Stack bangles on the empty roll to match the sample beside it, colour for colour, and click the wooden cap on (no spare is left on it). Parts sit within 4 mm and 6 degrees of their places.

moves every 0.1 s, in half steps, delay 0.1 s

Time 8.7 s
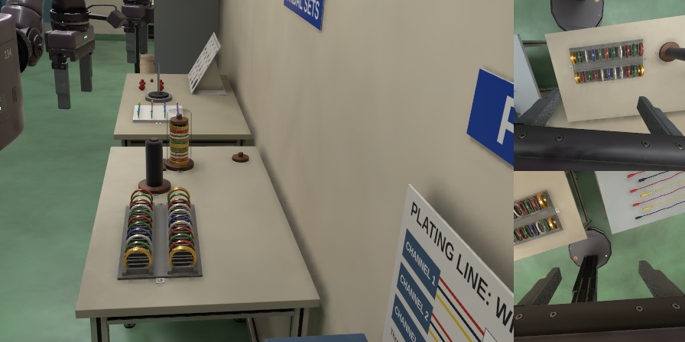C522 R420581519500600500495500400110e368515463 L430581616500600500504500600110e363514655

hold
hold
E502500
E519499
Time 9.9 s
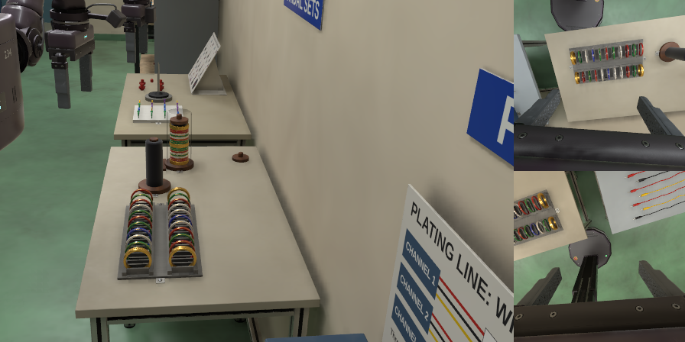C522 R420581519500600500495500400110e368515463 L430581617500600500504500600110e363514655

hold
hold
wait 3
L500498503498500499500
L504496511497500497500
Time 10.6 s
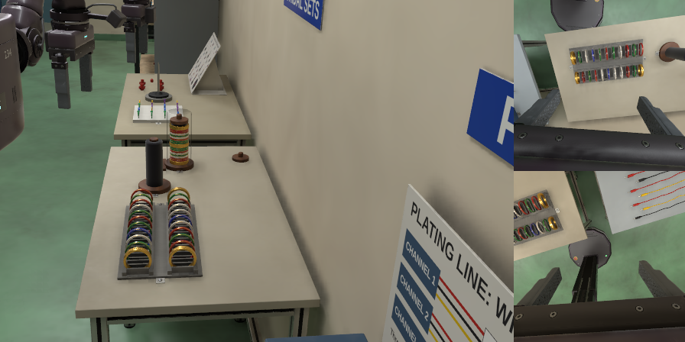C522 R420581519500600500495500400110e368515463 L430581617500600500504500600110e363514655

L508492519494502495500
L512490530492504494500
L516490541489504491500
L520490549488504490500e481516523
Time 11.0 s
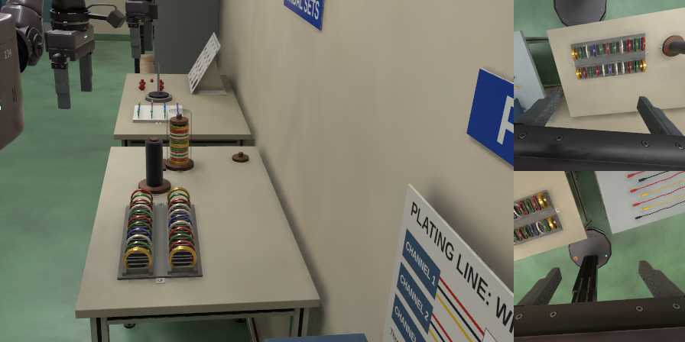C522 R420581519500600500495500400110e368515463 L433580622504600495507505600110e361516658

L522490559487504487500e478518524
L523492567486506486500e478526531
L521500576484508485500e478534537
L520506583485508483500
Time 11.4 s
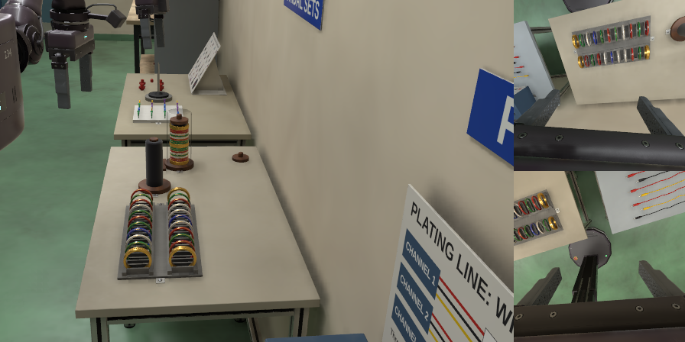C522 R420581519500600500495500400110e368515463 L438578636513598483512516598110e356521664

L519516592487508482500
L516528595488510480500
L513540595488512480500
L510556593488512480500
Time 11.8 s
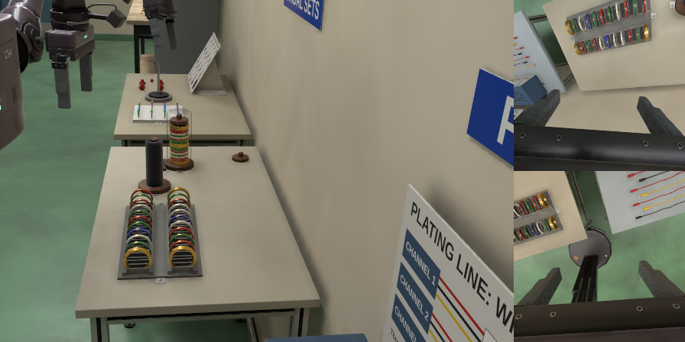C522 R420581519500600500495500400110e368515463 L443583656525592470522525594110e350532674

L508570586492514481500
L506586579494516482500e501566534
L505598568495518483500e506572533
L503610554498520486500e513574528
